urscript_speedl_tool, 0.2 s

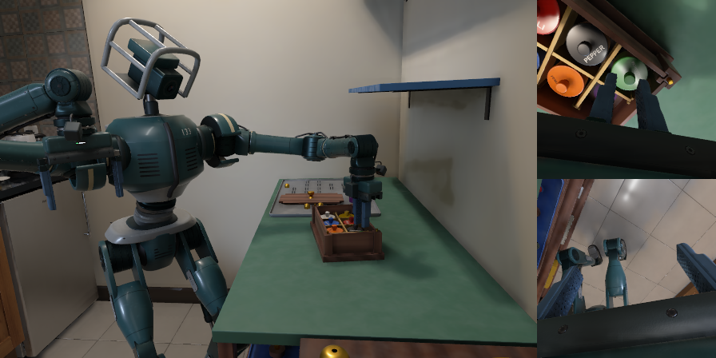R -362 173 691, 0 100 0, -80 0 -61, 110. L 242 349 971, -1 100 0, 41 0 -91, 24. Base. Camera 443, -1 22 98, 100 5 0

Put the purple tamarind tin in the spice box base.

speedl(in_tool([0.000, 0.000, 0.000, 0.00, 0.00, 0.00]), a=5) # right
rq_move(0) # right
speedl(in_tool([0.096, -0.135, -0.045, 0.03, 0.00, -0.33]), a=5) # left
rq_move(200) # left
set_base([0.000, 0.000, 0.00])
